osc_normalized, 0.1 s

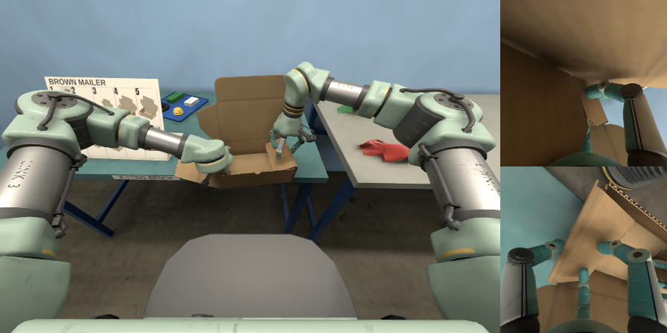R 558 -114 79, 0 8 -100, -10 99 8, 53, tips 0 -40 146, 28 16 145, -27 16 144. L 559 108 23, 66 3 -75, -5 100 0, 0, tips 0 11 132, 3 -4 132, -7 -4 131. Base. Head 0 47. Camera 102 0 487, 68 0 -73, 0 -100 0

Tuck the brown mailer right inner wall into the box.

[-0.003, -0.007, -0.027, 0.000, 0.000, 0.000, 0.51, 0.000, 0.009, -0.006, -0.007, -0.011, -0.007, 0.008, -0.011, -0.007, 0.000, 0.000, 0.000, 0.000, 0.000, 0.000, 0.80, 0.000, 0.000, 0.000, 0.000, 0.000, 0.000, 0.000, 0.000, 0.000, 0.000, 0.000, 0.000, 0.000, 0.000]
